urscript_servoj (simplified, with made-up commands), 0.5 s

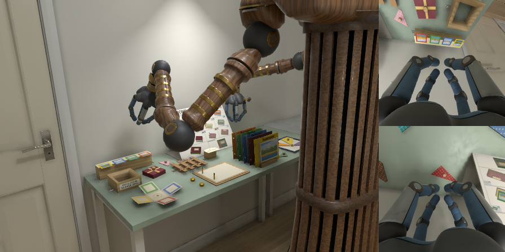R joints 30 73 -96 66 77 -78 -22, 816 -201 136, 0 0 -100, 50 86 0, 24, tips 0 -22 179, 22 0 179, 0 22 179, -21 0 179. L joints 91 46 -79 127 31 -100 -12, 601 541 300, 46 26 -85, -83 46 -31, 24, tips 0 22 179, 22 0 179, 0 -22 179, -21 0 179. Torso joints 468. Camera -760 1005 646, 85 -46 -27, -49 -87 -5
right: servoj([0.5259, 1.2803, -1.6674, 1.1562, 1.3397, -1.3679, -0.3767])
right: rq_move(224)
right: set_thumb([0.000, -0.022, 0.179])
right: set_index([0.022, 0.000, 0.179])
right: set_middle([0.000, 0.022, 0.179])
right: set_ring([-0.021, 0.000, 0.179])
left: servoj([1.5822, 0.8053, -1.3745, 2.2206, 0.5465, -1.7412, -0.2090])
left: rq_move(224)
left: set_thumb([0.000, 0.022, 0.179])
left: set_index([0.022, 0.000, 0.179])
left: set_middle([0.000, -0.022, 0.179])
left: set_ring([-0.021, 0.000, 0.179])
set_torso([0.468])

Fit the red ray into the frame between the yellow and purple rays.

right: servoj([0.4906, 1.1764, -1.7160, 1.0565, 1.2833, -1.2578, -0.4039])
right: set_thumb([0.000, -0.021, 0.179])
right: set_ring([-0.022, 0.000, 0.179])
left: servoj([1.5837, 0.8041, -1.3764, 2.2203, 0.5449, -1.7397, -0.2097])
left: rq_move(223)
left: set_ring([-0.022, 0.000, 0.179])
set_torso([0.469])
